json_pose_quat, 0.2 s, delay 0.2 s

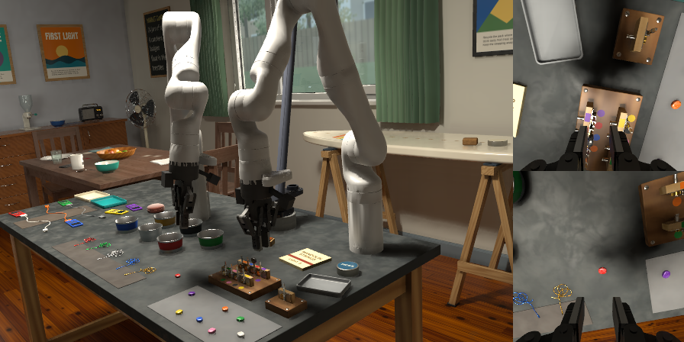R 421 -3 154, 12 -8 -99, 43 90 -2, 28. L 395 228 125, 0 0 -100, 100 -1 0, 22. Camera 1246 913 511, -76 -61 -20, -61 79 -8
{"right": {"position": [0.421, -0.003, 0.154], "rotation": [0.068, 0.220, 0.973, -0.025], "gripper": 0.028}, "left": {"position": [0.395, 0.228, 0.125], "rotation": [0.000, -0.711, -0.703, 0.000], "gripper": 0.022}}

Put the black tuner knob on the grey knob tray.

{"right": {"position": [0.426, -0.004, 0.129], "rotation": [0.077, 0.242, 0.967, -0.023]}, "left": {"position": [0.381, 0.193, 0.107], "rotation": [0.000, -0.771, -0.637, 0.000]}}
